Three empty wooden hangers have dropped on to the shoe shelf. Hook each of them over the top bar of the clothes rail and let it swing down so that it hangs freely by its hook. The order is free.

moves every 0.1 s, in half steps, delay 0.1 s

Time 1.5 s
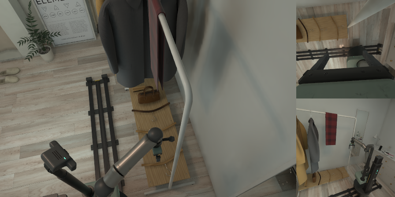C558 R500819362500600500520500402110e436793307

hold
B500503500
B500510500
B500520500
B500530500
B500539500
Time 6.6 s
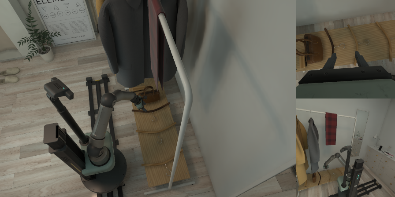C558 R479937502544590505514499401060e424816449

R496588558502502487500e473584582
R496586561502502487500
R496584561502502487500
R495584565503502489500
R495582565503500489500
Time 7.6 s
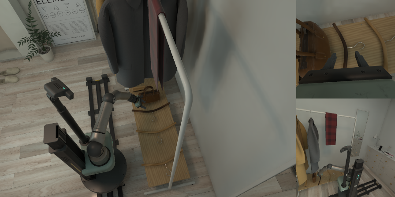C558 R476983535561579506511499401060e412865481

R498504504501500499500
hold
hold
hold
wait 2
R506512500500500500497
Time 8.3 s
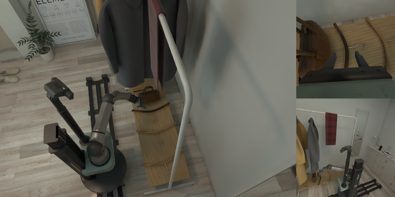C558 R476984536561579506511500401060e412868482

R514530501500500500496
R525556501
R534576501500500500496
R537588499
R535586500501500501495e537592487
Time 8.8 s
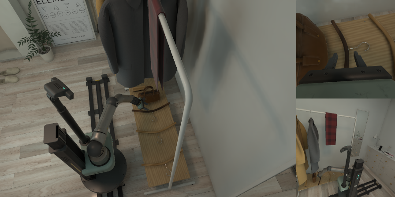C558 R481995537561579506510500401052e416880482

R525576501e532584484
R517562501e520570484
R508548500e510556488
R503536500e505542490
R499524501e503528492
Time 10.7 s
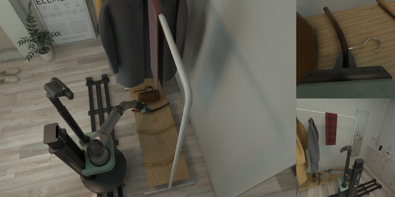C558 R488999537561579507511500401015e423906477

R505460485
R505444473497500500500
R512432457493500498500
R516428441490502498500
R520426430489502497500
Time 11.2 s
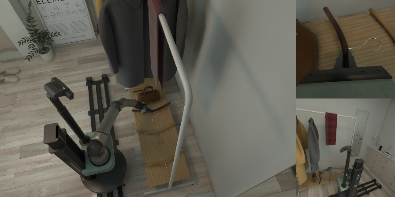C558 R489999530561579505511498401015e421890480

R520424424486500497500
R520422422483500497500
R521420423483502497500
R523420424485502495500e501422483
R521420426485500495500e505424479
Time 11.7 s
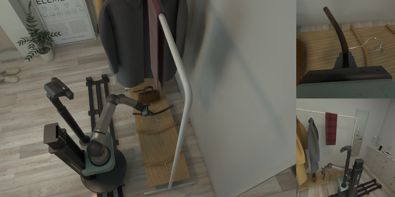C558 R494986510563577495511485402015e419865479

R521418426483500497500e502426476
R523416427483500497500e502428473
R521416429483500497500
R520414430483502497500
R520414433483502497500
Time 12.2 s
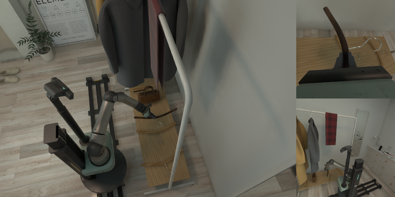C558 R500963489566574484510470405015e419844472

R520414433482500495500
R518412434482500495500
R519410436483500497500
R520410436485502495500
R518412437483502494500
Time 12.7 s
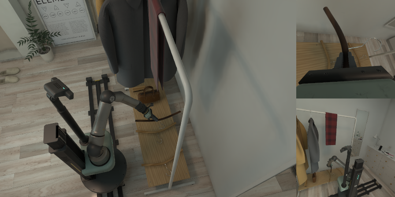C558 R505941473568568473509456411015e418826461

R517410438482500495500
R518408440483500497500
R519406441483500497500
R516406441482500495500
R516404441482502495500
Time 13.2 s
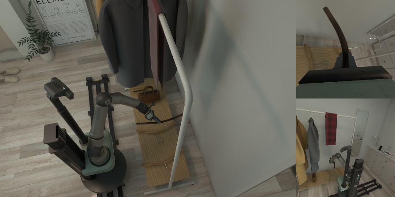C558 R510913454570560462507441420015e416811446

R516404444482502495500
R518404445482500495500
R516404447482500495500
R516402447482500495500
R516402450482500495500
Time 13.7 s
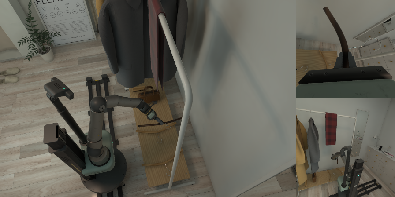C558 R515887438572550452505428431015e412800431

R516402450480500496500
R515400451479500495500
R515400451480500494500
R515400454482500495500
R515398454482502495500
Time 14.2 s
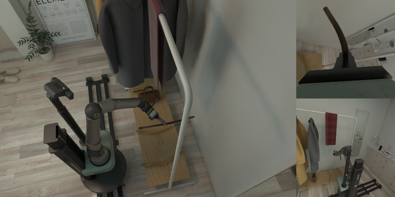C558 R519859424574538445502416446015e407793416

R513398455480500494500
R514398457480500494500
R514396457482500495500
R514396460480500496500
R513396461479500495500
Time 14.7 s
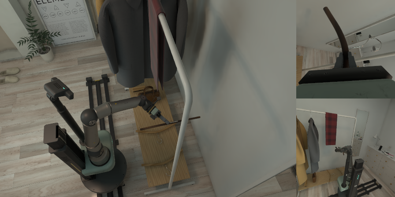C558 R523831411575524439498408461015e404790403

R513396461480500494500
R511394459480500494500
R511396462480500494500
R511396465480500494500
R513394464479500495500
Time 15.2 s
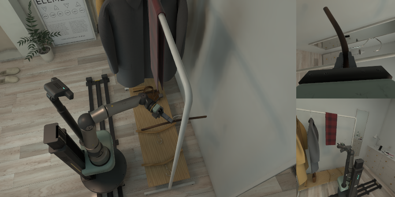C558 R526802400576509436495402479015e402789396

R513394467479500495500
R511394468482500495500
R511394468482500495500
R510394469480500494500
R510392469480500494500
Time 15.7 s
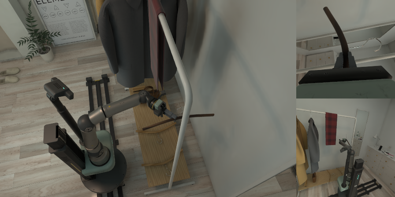C558 R529772391576495435491400497015e402789395

R510392469483500497500
R511394471486498497500
R510394472489498497500e530508535
R508396471493500498500e544514541
R508398479
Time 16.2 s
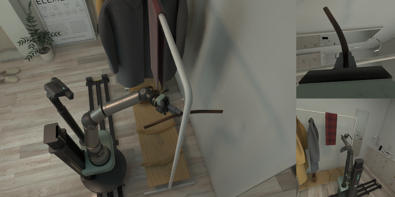C558 R532743382576484437488401512015e408790400

R509406475
R506430483
R505456490
R502476496
hold
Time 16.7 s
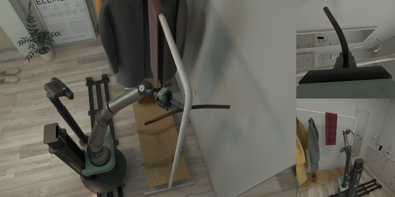C558 R534722377576483437488402513015e426796406

hold
R497500500500500497500
hold
R500498500
hold
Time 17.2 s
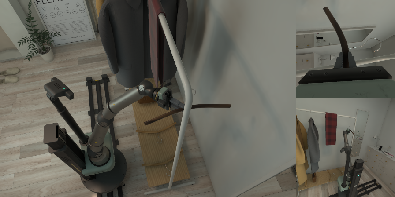C558 R534721377576482437487402513015e427797406

hold
hold
R500492500e497492500
R500482500e497480500
R499470499e497470500
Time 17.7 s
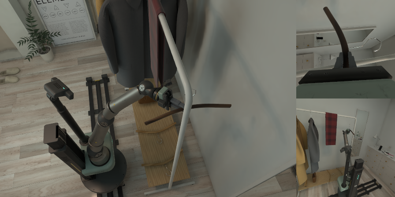C558 R534720377576482437487402513015e428796406

R500460500e504464499
R500450500e517466498
R500448500e523468498
R500454500e510464499
R501460501e500460500
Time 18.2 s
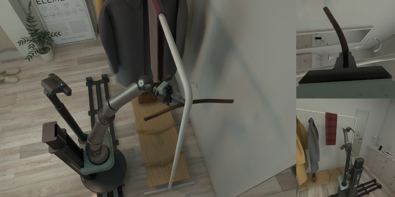C558 R534709377576482437487402513015e430787405

R501460501e500460500
R500458500e503460500
R500460500e496458501
R500458500e500460500
R500458500e501460499
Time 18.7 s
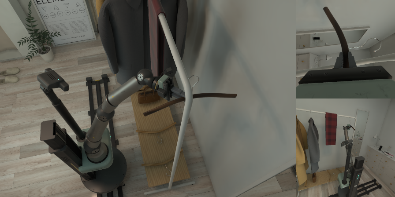C558 R534698377576482437487402513015e431776405

R501462499e497458500
R499458499e499460501
R500458500e499458501
R501460501e497456500
R500460500e494456500
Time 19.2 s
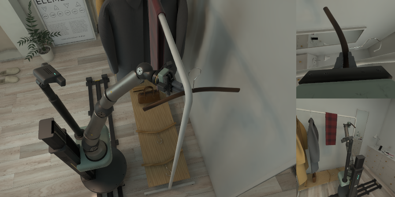C558 R534686377576482437487402513015e431765405

R500466500e481452504
R499478501e477458505
R499490501e487480501
hold
hold
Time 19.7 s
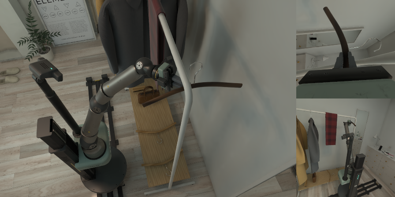C558 R534679377576482437487402513015e427754406

hold
hold
R497492497497500500500
R492482497
R486474497497500500500
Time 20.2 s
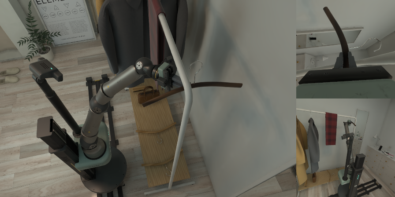C558 R534678377576481438487402514015e427754406

R482474495
R475480493
R470490495
R470500497503500500500
R473508498507500502500
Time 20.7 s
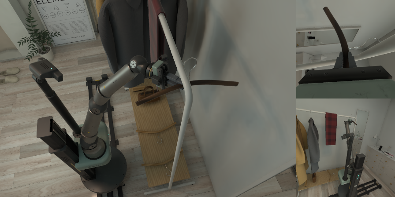C558 R528673375576480438487402515015e426754404

R480514499507500502500
R482518501508500500500
R486522502510500502500
R489522502510500502500
R493522504510500502500
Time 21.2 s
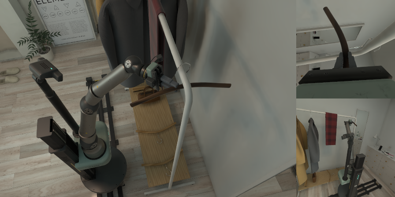C558 R522678375576487436489401507015e416750403

R494522505510500502500
R497518506507500502500
R497512503504502502500
R499506501504500502500
hold
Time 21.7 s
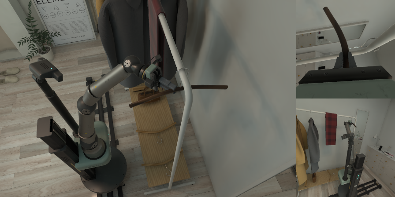C558 R521683376576492435490400500015e412749402

hold
hold
R500500500499500499530
hold
R500500500500500500500
hold
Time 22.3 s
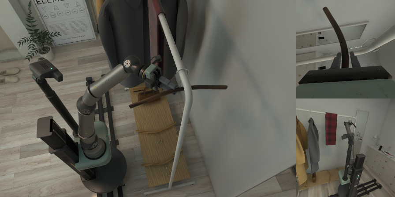C558 R521683376576493436490400500044e412749401

hold
hold
R494500508
R484500518
R471500530
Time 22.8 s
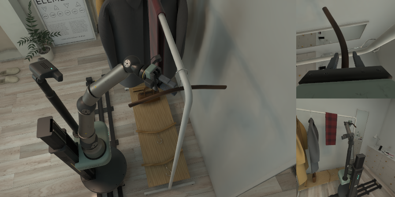C558 R521683377576493436490400499045e411749401

R464506541
R466520543501500501500
R473538536504500502500
R488566525508500503500
R501590513511500503500
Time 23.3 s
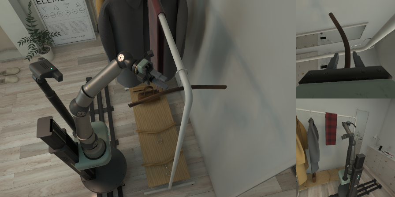C558 R512688387576494436491400498045e403747396

R508604506514500503500
R511610503515502505500
R513614505520502506500
R511614503524500505505
R510614505527500505500
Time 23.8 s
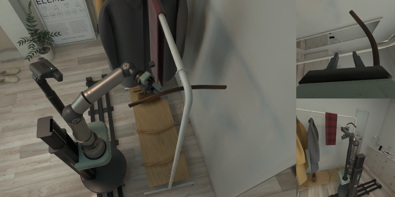C558 R514716389576506435494401485045e397747386

R510614505528500510510e499502484
R508614506528500510500e502502485
R507614505528500507503
R508614506528500507500
R508614506529502508500
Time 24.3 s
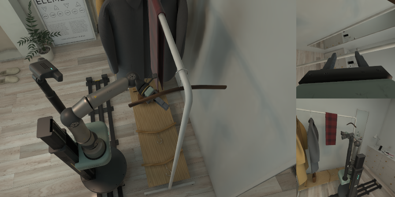C558 R517748391575526439499408460060e395747382

R505614506528502510500
R504614507527500508500
R504612507528500507500
R504612507528500507500
R503612506528500507500
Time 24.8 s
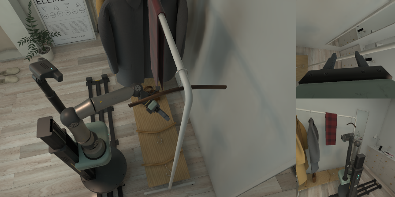C558 R518779393572546448504422437060e396747382

R503612506528500507500
R501612507527500508500
R501612507528500510500
R501612507529500508500
R498612507528500507500
